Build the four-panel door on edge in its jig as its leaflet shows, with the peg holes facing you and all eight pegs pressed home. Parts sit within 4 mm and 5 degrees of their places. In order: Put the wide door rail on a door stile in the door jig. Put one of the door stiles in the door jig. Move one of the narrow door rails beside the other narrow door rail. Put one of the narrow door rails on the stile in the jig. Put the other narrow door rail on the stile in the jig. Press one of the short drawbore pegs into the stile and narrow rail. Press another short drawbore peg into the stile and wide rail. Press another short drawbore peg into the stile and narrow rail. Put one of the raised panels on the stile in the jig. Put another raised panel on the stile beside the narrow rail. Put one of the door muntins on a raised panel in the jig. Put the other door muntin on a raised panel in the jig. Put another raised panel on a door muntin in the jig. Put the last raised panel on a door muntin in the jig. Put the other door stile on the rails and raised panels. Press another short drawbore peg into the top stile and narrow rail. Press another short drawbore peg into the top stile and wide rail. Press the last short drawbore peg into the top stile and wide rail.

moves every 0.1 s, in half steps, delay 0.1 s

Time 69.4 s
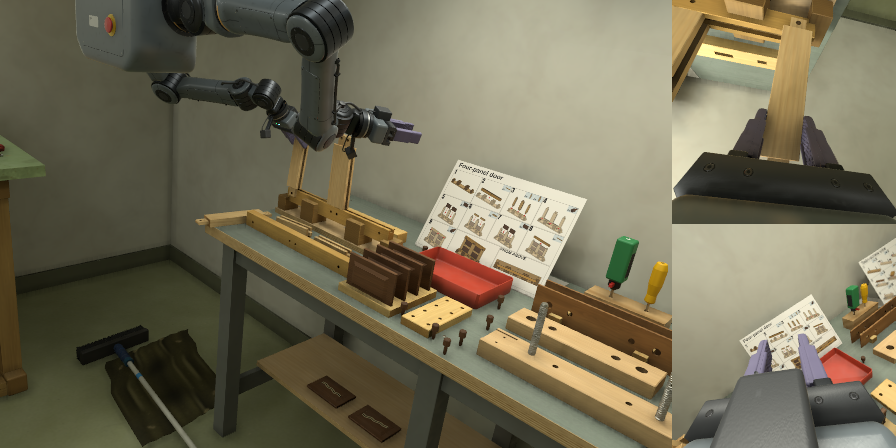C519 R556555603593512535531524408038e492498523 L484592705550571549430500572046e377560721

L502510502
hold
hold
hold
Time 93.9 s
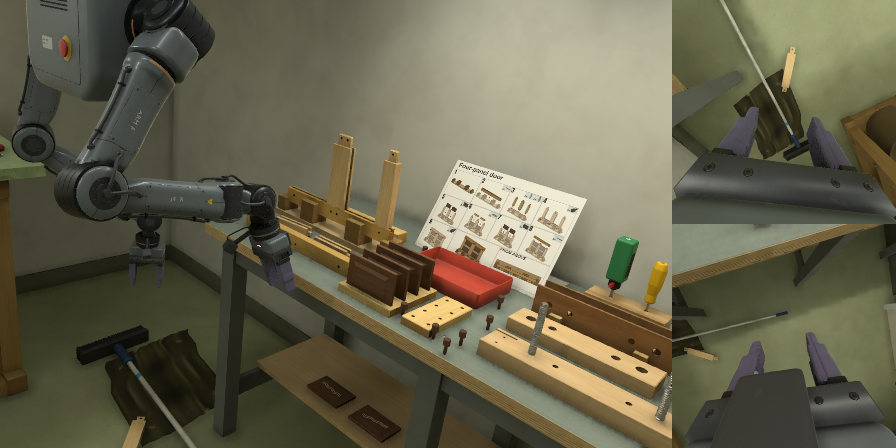C519 R486645552534594503558482420058e403576488 L380703648497600500400497494066e318591617

R500546500e502540500 L500546500e504542501
R500542500e500540500 L500542500e502540500
R500540500e500540500 L500540500e500540502
R500540500e500540500 L502540500e500540500
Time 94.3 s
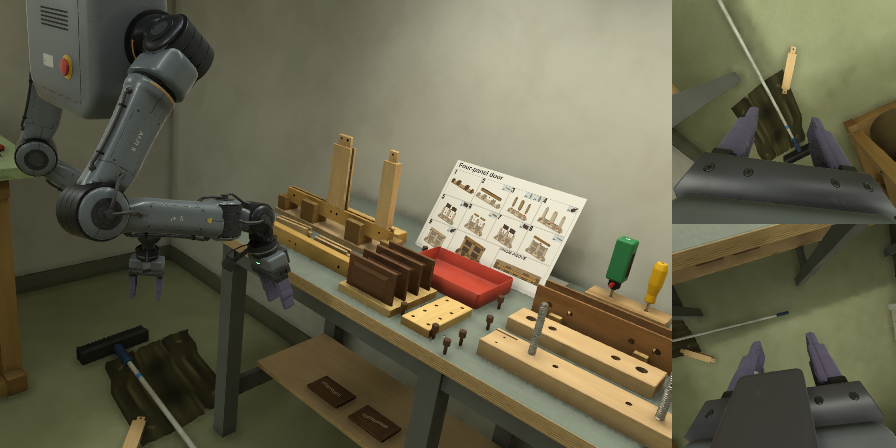C519 R486655552534594503558482420058e403585488 L380713647497600500400497494066e319601617

R500540500e500540500 L500540500e500540500
R500538500e500540500 L500538500e498540500
R500538500e500540500 L500538500e498540500
R500538500e498540500 L500538500e498540500
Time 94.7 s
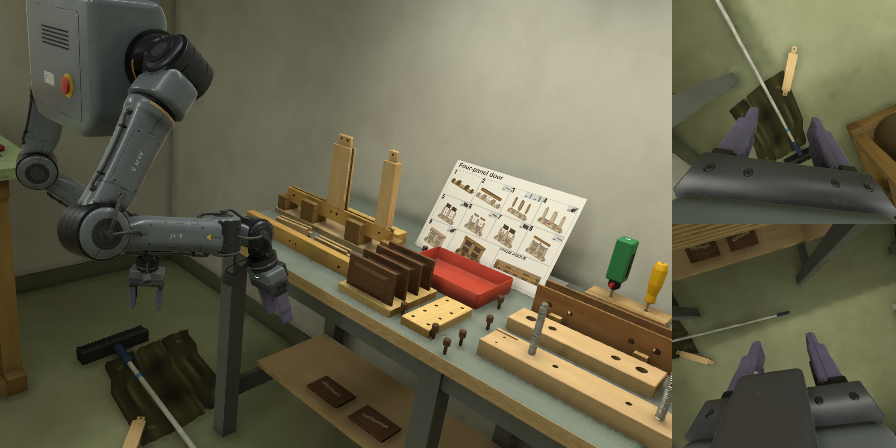C519 R486664552534594503558482420058e403594488 L380722648497600500400497494066e318610617

R500540500e500540500 L500540500e500540500
R500540500e500540500 L500540500e500540500
R500538500e500540500 L500538500e498540500
R500542500e500540500 L500540500e500540500
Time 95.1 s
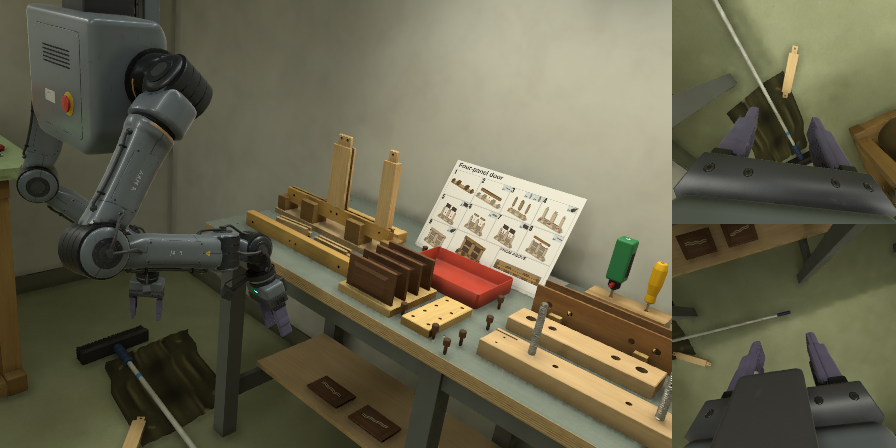C519 R486673552534594503558482420058e403603488 L380731648497600500400497494066e318619617

R498542500e500540500 L500542500e502540500
R500540500e500540500 L500540500e500540500
R500538500e500540500 L500538500e498540500
R500542500e500542500 L500542500e500540500
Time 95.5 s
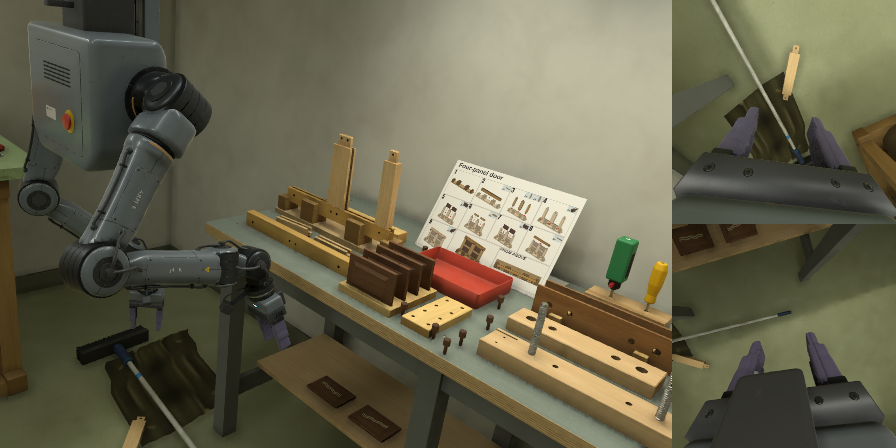C519 R486682552534594503558482420058e403612488 L380740647497600500400497494066e318627617

R500540502e500542500 L500542500e500542500
R500538500e500542500 L500538500e498542498
R500540500e500542500 L500540500e500542500
R500542500e500542500 L500542500e500540500
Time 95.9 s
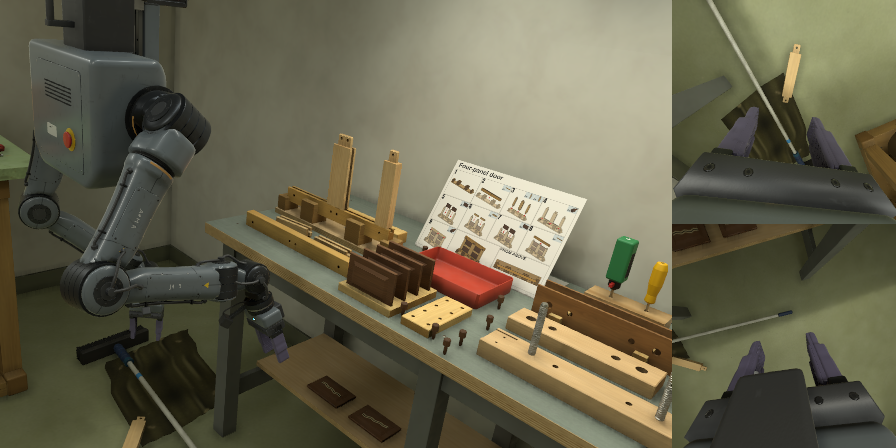C519 R486691552534594503558481420058e403622488 L380749647497600500400497494066e318637617

R500542500e500542500 L500542500e500540500
R500544500e500540500 L500542500e502540500
R500540500e500540500 L500540500e500540500
R500540500e500540500 L500540500e500540500
